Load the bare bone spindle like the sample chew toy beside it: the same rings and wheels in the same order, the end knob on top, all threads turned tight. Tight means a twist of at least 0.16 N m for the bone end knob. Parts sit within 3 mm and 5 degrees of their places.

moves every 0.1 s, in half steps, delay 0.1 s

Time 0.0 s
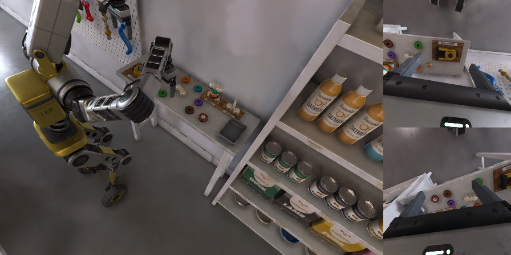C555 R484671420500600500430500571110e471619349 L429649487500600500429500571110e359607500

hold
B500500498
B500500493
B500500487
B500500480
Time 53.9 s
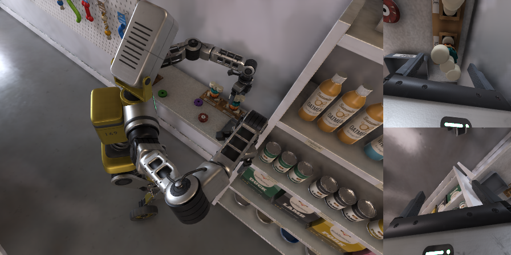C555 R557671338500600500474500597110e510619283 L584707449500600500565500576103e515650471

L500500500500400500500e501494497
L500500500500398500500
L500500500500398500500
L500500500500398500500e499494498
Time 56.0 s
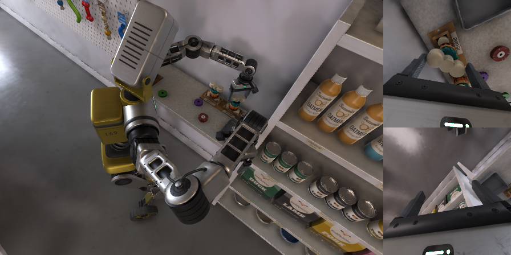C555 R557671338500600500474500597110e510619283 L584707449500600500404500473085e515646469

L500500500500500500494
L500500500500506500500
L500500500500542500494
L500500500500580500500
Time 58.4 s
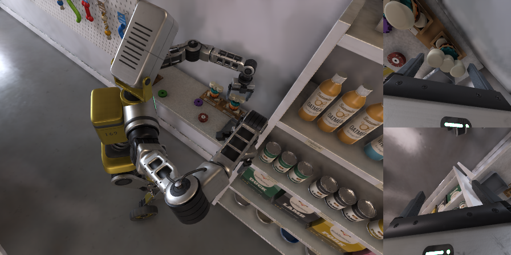C555 R557671338500600500474500597110e510619283 L584707449501600500600499496103e515652471

hold
L500500500501492502500
L500500500501456502500e499494496
L499500498500418500500
L500500500499400498500e499494503
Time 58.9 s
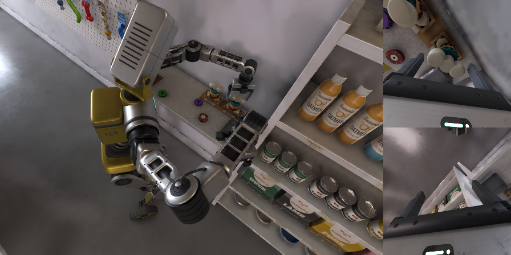C555 R557671338500600500474500597110e510619283 L584707449500600500599500511103e515652471

L500502500500396500500
L500500500500396500500e501492497
L499500498500396500500
L500500500500396500500
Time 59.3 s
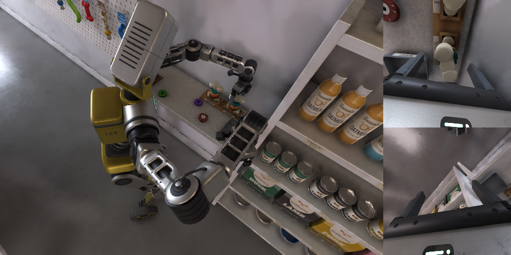C555 R557671338500600500474500597110e510619283 L584707449500600500564500577103e515651471

L500500500500396500500e499496498
L500500500500396500500
L500498500500398500500e498488497
L500500500500398500500
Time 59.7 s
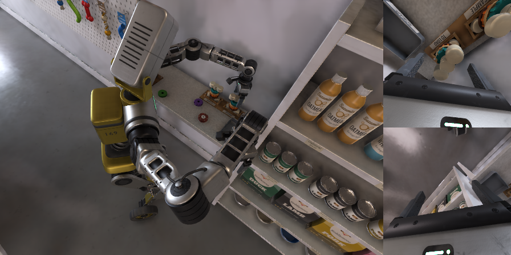C555 R557671338500600500474500597110e510619283 L584707449500600500491500600103e515650471

L500500500500396500500
L500500500499396498500
L501500502499396498500e498492501
L501500502500396500500
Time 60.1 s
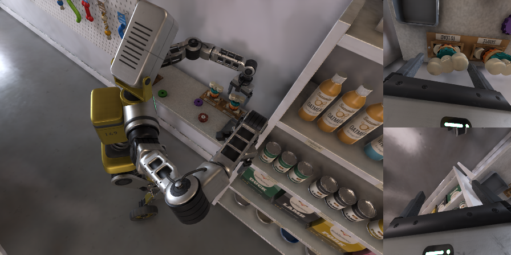C555 R557671338500600500474500597110e510619283 L584707448500600500423500564103e515649470

L500500500500404500500
L500500500500440500500
hold
hold
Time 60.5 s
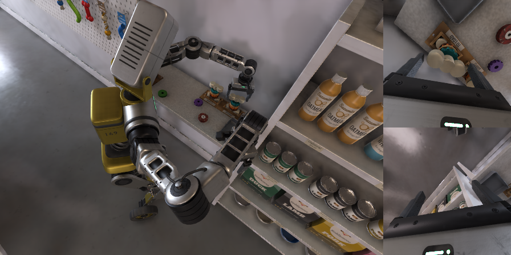C555 R557671338500600500474500597110e510619283 L584707449500600500400500505103e515648470

L499500498500500500500
hold
hold
L501500502500500500478
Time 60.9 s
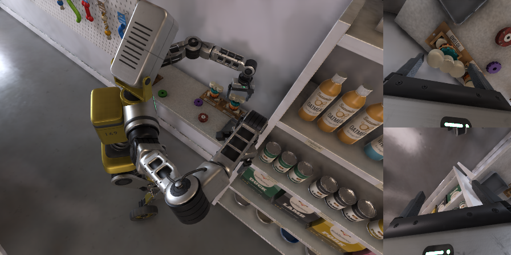C555 R557671338500600500474500597110e510619283 L584707448500600500400500503103e515648470

hold
hold
hold
L500502500500508500500
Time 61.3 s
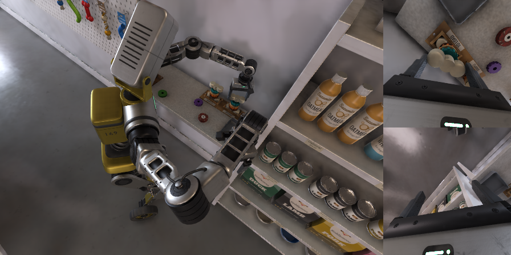C555 R557671338500600500474500597110e510619283 L584707449500600500400500503085e515648470

L500502500500544500494e500500500
L500502500500582500500
L500502500500600500500
L500502500500604500500e501506502
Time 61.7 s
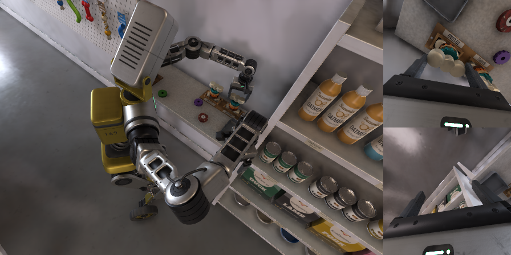C555 R557671338500600500474500597110e510619283 L584707449500600500406500535085e515648470

L500502500500604500500
L500502500500604500500
L500502500500604500500e500500500
L500502500500604500500
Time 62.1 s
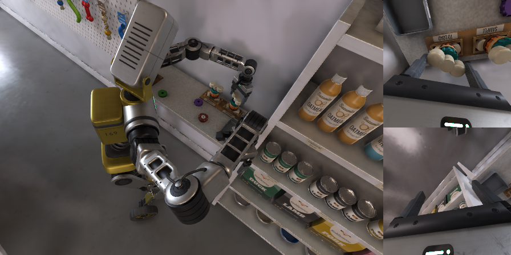C555 R557671338500600500474500597110e510619283 L584707449500600500458500591085e515650471

L500502500500604500500
L500502500500602500500
L500502500500602500500
L500502500500604500500e500500500
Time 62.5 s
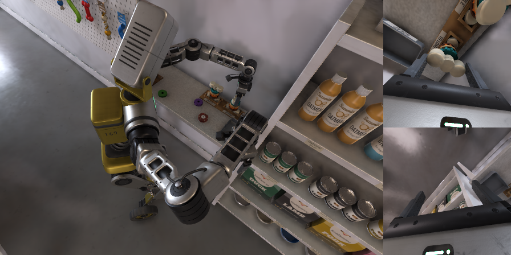C555 R557671338500600500474500597110e510619283 L584707449500600500534500594085e515651471

L500502500500604500500
L500502500500604500500
L500502500500604500500
L500502500500596500500e500502500
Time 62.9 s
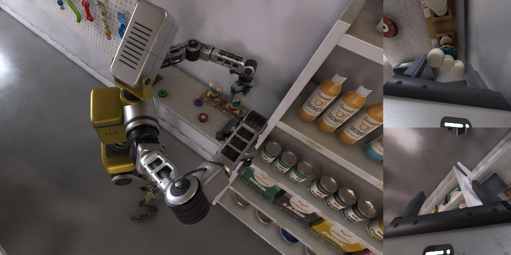C555 R557671338500600500474500597110e510619283 L584707449500600500591500542085e515652471

L500502500500560500500
L500502500500522500518
hold
L500500500
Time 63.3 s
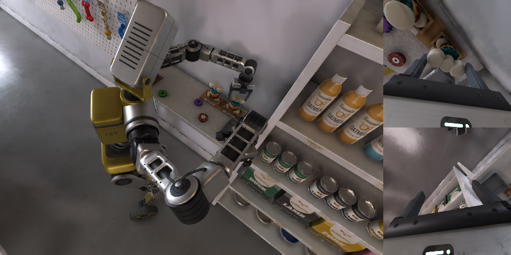C555 R557671338500600500474500597110e510619283 L584708449500600500600500496100e515652471

hold
L500498500500492500500
L500500500500456500500
L500500500500416500500
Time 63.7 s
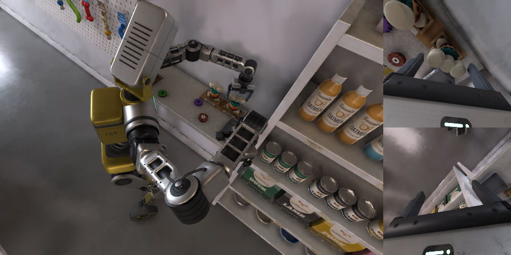C555 R557671338500600500474500597110e510619283 L584708449500600500600500499103e515652471

L500500500500400500500e500496500
L500500500500396500500
L500500500500396500500e499492498
L500500500500396500500
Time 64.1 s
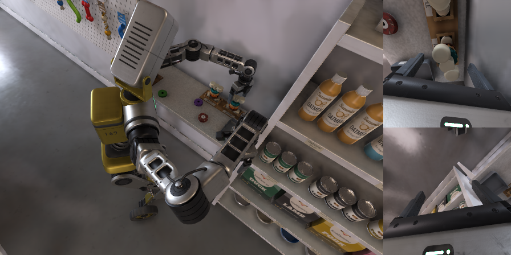C555 R557671338500600500474500597110e510619283 L584707449500600500577500563103e515651471

L500500500500396500500
L500500500500396500500e501492497
L500500500500396500500
L500498500500396500500
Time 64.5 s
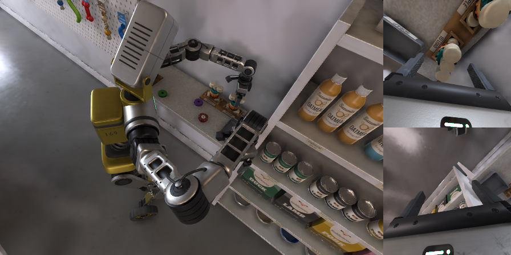C555 R557671338500600500474500597110e510619283 L584708449500600500510500600103e515650471

L500500500500396500500
L500500500500396500500e501492497
L500502500500396500500
L500500500500396500500
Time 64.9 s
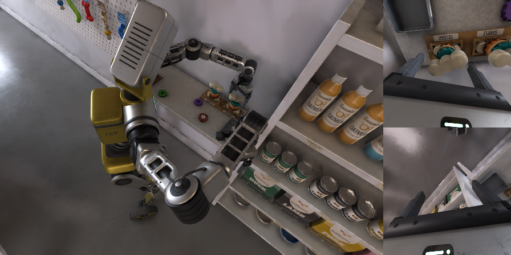C555 R557671338500600500474500597110e510619283 L584708449500600500436500577103e515649470

L500500500500396500500e499490496
L500500500500402500500
L500498500500440500500
L500500500500480500500
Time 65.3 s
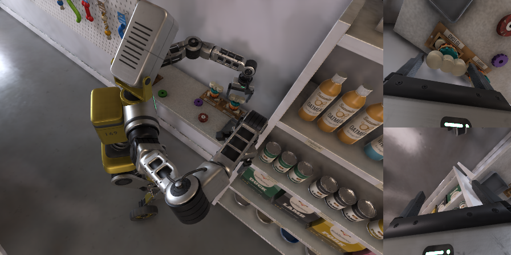C555 R557671338500600500474500597110e510619283 L584708449500600500401500511103e515647470

hold
hold
hold
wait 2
L500500500500502500478
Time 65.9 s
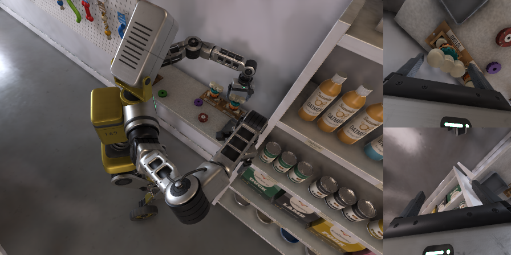C555 R557671338500600500474500597110e510619283 L584708449500600500400500502103e515647469

hold
hold
hold
L500500500500506500500
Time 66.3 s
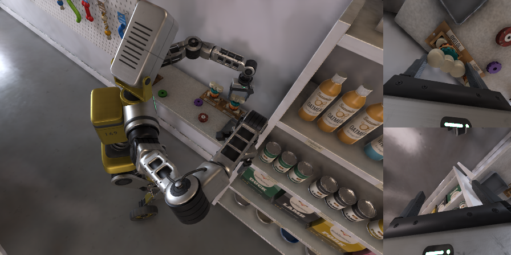C555 R557671338500600500474500597110e510619283 L584707449500600500400500503085e515647470

L500500500500542500494
L500502500500582500500
L500502500500602500500e499504503
L500502500500604500500
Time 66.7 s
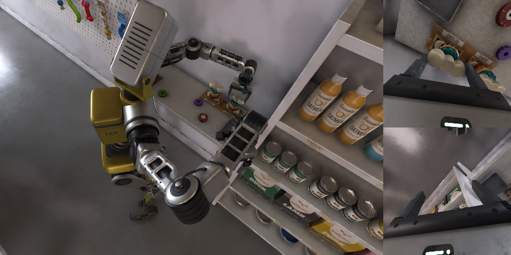C555 R557671338500600500474500597110e510619283 L584708449500600500410500543085e515648470

L500502500500604500500
L500502500498604501500
L500502500500604500500e500500500
L500502500500604500500
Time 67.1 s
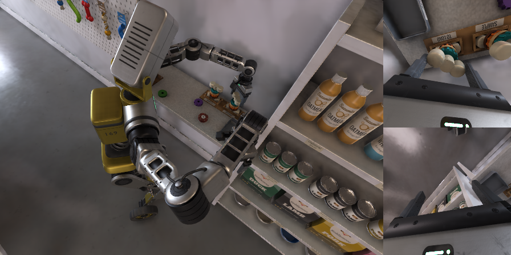C555 R557671338500600500474500597110e510619283 L584708449500600500467500594085e515650471

L500502500500604500500
L500502500500604500500
L500502500500604500500e501506502
L500502500500604500500
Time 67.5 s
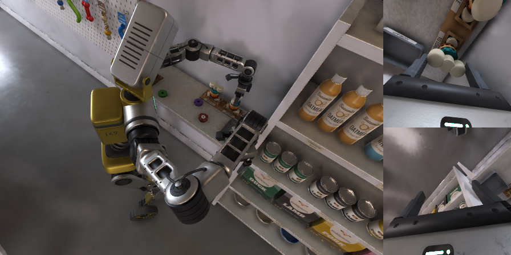C555 R557671338500600500474500597110e510619283 L584708449500600500544500590085e515651471

L500502500500604500500
L500502500500604500500e502500499
L500502500500604500500
L500502500500596500500
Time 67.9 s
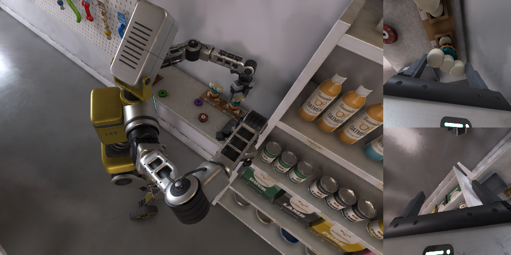C555 R557671338500600500474500597110e510619283 L584708449500600500594500533085e515652471

L500502500500560500500
L500500500500522500518
hold
L500500500
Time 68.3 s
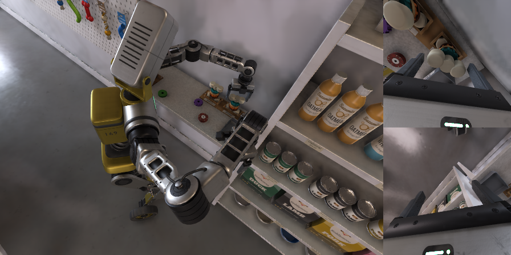C555 R557671338500600500474500597110e510619283 L584708449500600500600500496103e515653471

hold
L500500500500492500500
L500500500500456500500
L500500500500416500500e501490497
L500500500500400500500
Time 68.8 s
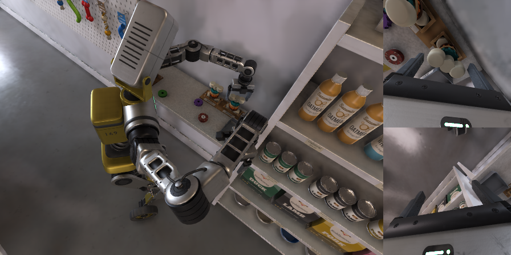C555 R557671338500600500474500597110e510619283 L584708449500600500599500510103e515653471

L502498499500398500500
L500500500500396500500
L500500500500396500500
L500500500500396500500e501492497
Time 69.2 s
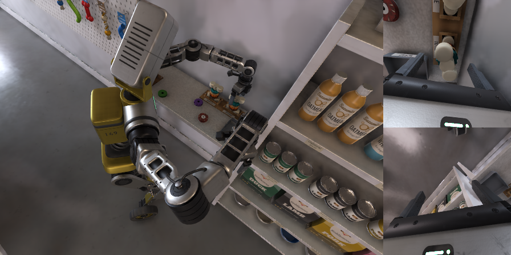C555 R557671338500600500474500597110e510619283 L584708449500600500564500577103e515651471

L500500500500396500500
L500500500500396500500
L500500500498396501500e499490496
L500500500498398501500
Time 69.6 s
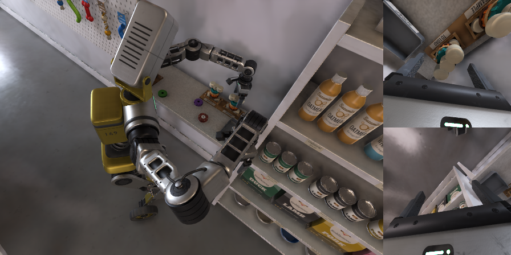C555 R557671338500600500474500597110e510619283 L584708449500600500491500600103e515650471

L500498500500398500500
L498500501500396500500
L498500501500396500500
L500500500500396500500e501492497
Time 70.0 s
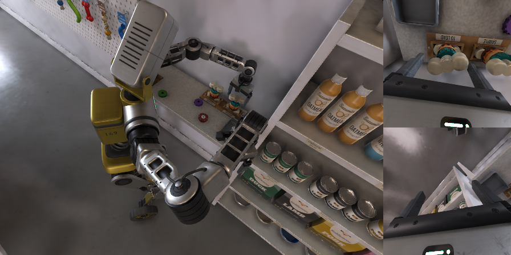C555 R557671338500600500474500597110e510619283 L584708449500600500423500564103e515649470

L500500500500404500500
L500500500500440500500
L500502500500478500500
hold
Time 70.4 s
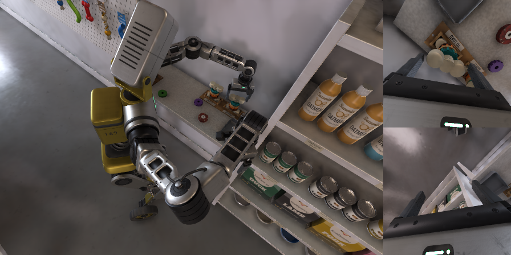C555 R557671338500600500474500597110e510619283 L584708449500600500400500505103e515648470

hold
L500500500500502500478
hold
hold
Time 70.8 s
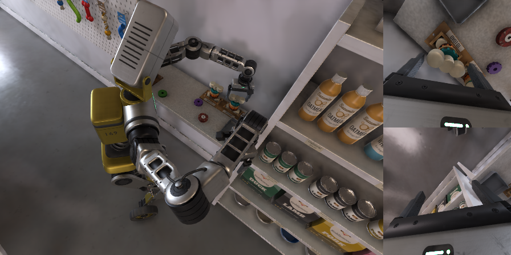C555 R557671338500600500474500597110e510619283 L584708449500600500400500503088e515648470

hold
L500500500500506500500
L500500500500544500494
L500500500500584500500e500500500
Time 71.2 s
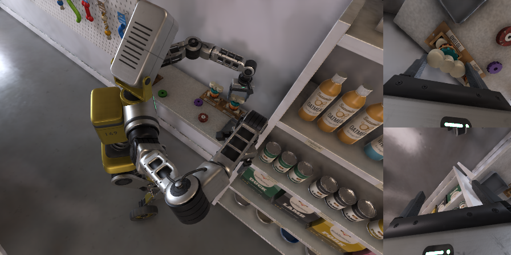C555 R557671338500600500474500597110e510619283 L584708449500600500400500505085e515648470

L500500500500600500500
L500500500500602500500
L500500500500604500500
L500500500500604500500e500502500
